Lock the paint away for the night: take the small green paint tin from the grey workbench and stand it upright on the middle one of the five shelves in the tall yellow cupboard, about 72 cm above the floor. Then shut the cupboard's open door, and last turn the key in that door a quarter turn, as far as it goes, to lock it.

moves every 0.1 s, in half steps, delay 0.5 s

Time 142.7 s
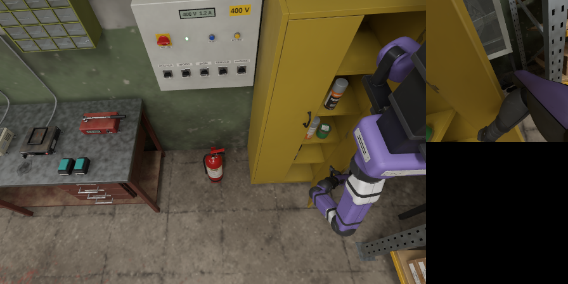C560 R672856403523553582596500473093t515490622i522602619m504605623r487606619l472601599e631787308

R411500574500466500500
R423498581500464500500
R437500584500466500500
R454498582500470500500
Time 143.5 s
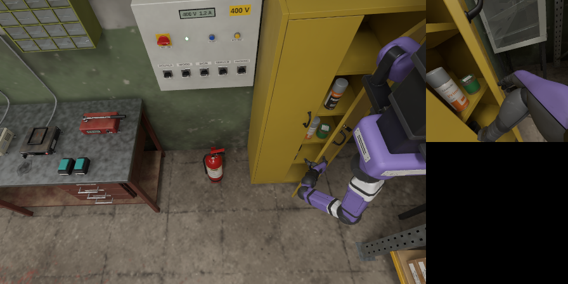C560 R636856428488553584599500515093t515490622i522603619m504605623r487606619l472601599e636790320

R495500550500484500500
R498498540500486500500
R498498529500490500500
R499498513
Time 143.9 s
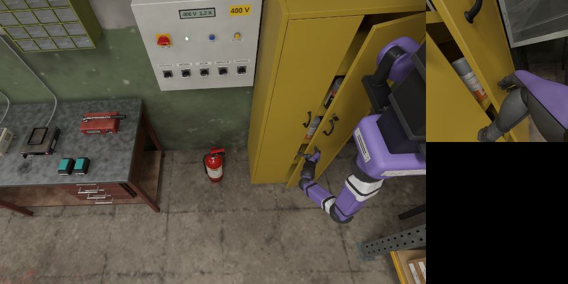C560 R631856441474553581595500531093t515490622i522603619m504605623r487606619l472601599e628791322

R500500504
hold
hold
R500488484500500496500t500503500i500498501m500497500r500497500l500498501
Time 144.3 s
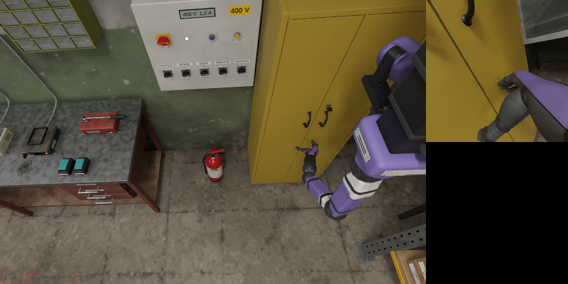C560 R630856449467553578592500539093t515490622i522603619m504605623r487606619l472601599e625791326

R500472468502498488500t500512500i499490503m500489500r500489500l500492504
R501452445504498477500t500513500i499489503m500488500r500488500
R501436436506498469500t500512500i500489503m500488500r500489500l500494503
R501426436506498464500t500512500i500488501m500488500r500489500l500494503
R502422446506496464500t500511500i500488501m500488500r500489500l500493503
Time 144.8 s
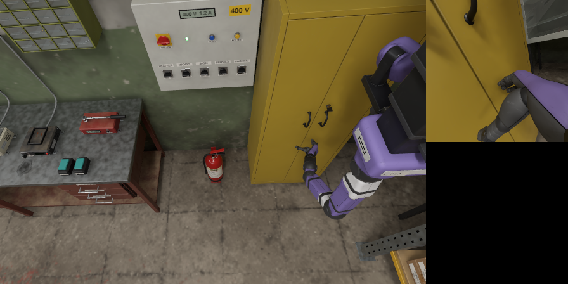C560 R630856449467553578592500539093t515490622i522603619m504605623r487606619l472601599e625791325

R503418463507496463500t500509500i500487500m500488500r500489500l500491503
R504418472507496463500t500506500i500487500m500488500r500489500l501489503
R505418487507498463500t500505500i500489500m500488500r500488500l501489502
R508418498507498463500t500505500i500495500m500489500r500488500l500489502
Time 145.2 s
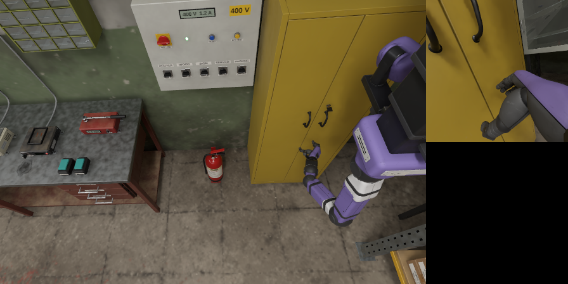C560 R631845438476556579590483540072t515504622i521591622m504591623r488592620l472593603e633788314

R508416507508498461500t500506500i500495500m500495500r500494500l500490501
R509416509506496460500t500507500i500496500m500497500r500496500
R509414512505496462500t500508500
R511416513507496463500t500503499i500497499m500497499
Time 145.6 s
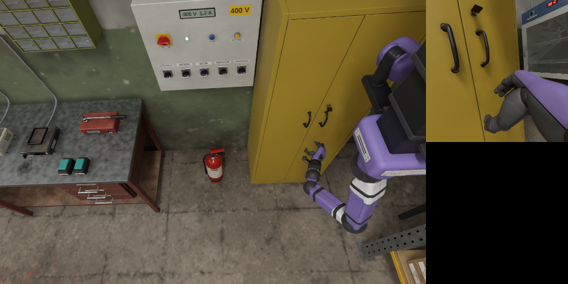C560 R632829430488558581581459541045t515515622i521574623m504576623r488578620l472582606e642786310

R509416512507496463500t501517495i500490498m500494498
R509416512507498463500t500503499i500499500m500499500
R509416512507498463500t501515496i500493499m500497499
R508416514507496463500t499495502i500506501m500503501
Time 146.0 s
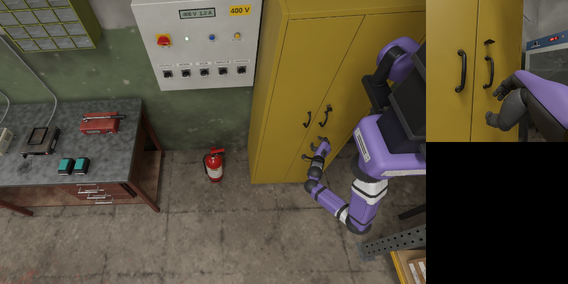C560 R634812432502556583566437541031t515522622i521568623m504568623r488569620l473570608e642785307

R509418512507496463500t499495502
R509420512509496464500i500506501
R509428509507496467500
R507440508506498473500
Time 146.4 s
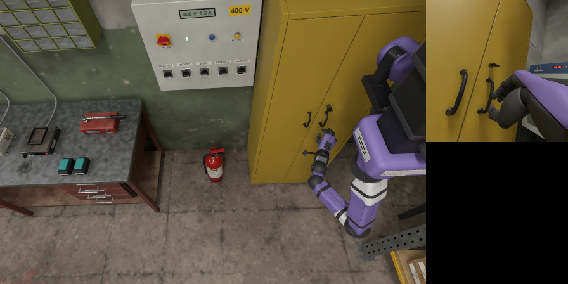C560 R637794434514550585546420539016t516532620i521562622m504565622r488568620l473570608e638784304

R506458506503498481500
R504472505502498488500
R502486501
hold
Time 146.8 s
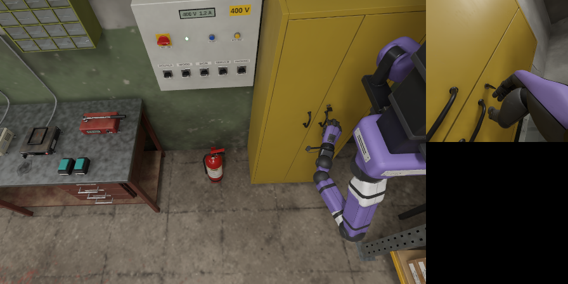C560 R639778437524541588523410536023t515529622i521567623m504567623r488568620l473570608e630784301

hold
hold
R502504517t500503500i500498500r500499500l500499500
R504506534503500499500t501510497i500494499m500498499r500496500l500497500
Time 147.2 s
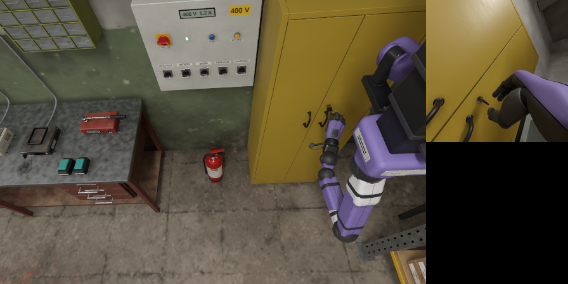C560 R640769438528536589511407535024t515528622i521567623m504567623r488568620l473570608e626784301

R505508549t501506499i500496500m500499500
R505508549t502517494i500490498m500494499r500494500l500494500
R506506542t499499502i500497500m500497501r500494500l500495500
R503504531t499498503i500498500m500496501r500494500l500495500
R503504515t499495504m500497501r500494500l500494500
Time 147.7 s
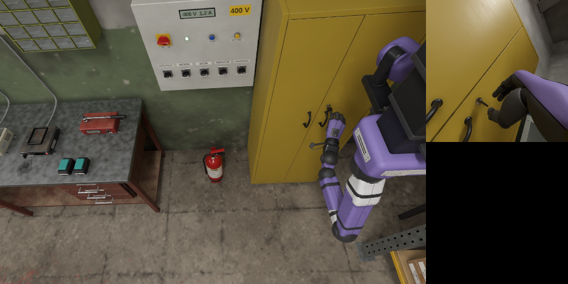C560 R640770440528536589511407535022t515529622i521566623m504567623r488567620l473569608e625786304

Rt500494502i500497499m500495500r500494500l500494500
Ri500496499m500494500r500494500l500494499
Rm500494500l500495499
Ri500502501m500495500
